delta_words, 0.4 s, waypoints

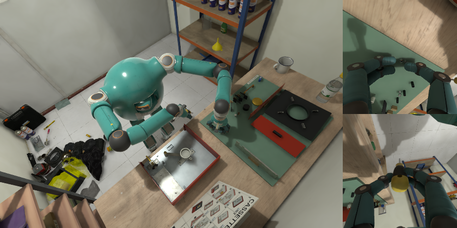R -30 938 621, 26 83 49, -69 -19 70, 22, tips 0 -21 145, 12 16 146, -12 20 146. L 147 948 489, 0 100 0, -92 0 39, 16, tips 0 17 130, 12 -16 130, -12 -16 130. Base. Camera 972, -11 83 54, 99 13 0

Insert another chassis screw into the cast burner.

R right 0 close 14t500535481i500467481m500467482 L right 1 near 2 ccw 31 open 1t500501500i500500500m500500500 B500500500
